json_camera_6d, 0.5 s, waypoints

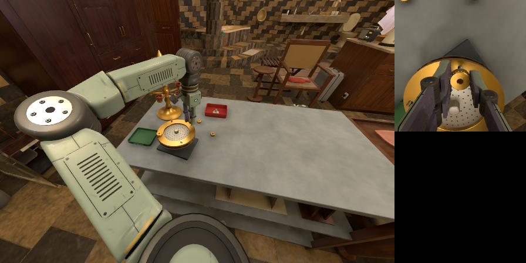R -28 -55 606, 0 72 69, 52 59 -62, 23. Base. Head -3 44. Camera 525, 0 -72 -69
{"arm": {"position": [-0.028, -0.055, 0.606], "rotation": [0.851, -0.363, 0.379, 0.525, 0.588, -0.616], "gripper": 0.023}, "base": [0.000, 0.000, 0.000], "head": [-0.055, 0.766]}

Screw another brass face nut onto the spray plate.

{"arm": {"position": [-0.028, -0.048, 0.613], "rotation": [0.843, -0.372, 0.388, 0.538, 0.582, -0.609], "gripper": 0.000}, "base": [0.000, 0.000, 0.000], "head": [-0.056, 0.765]}
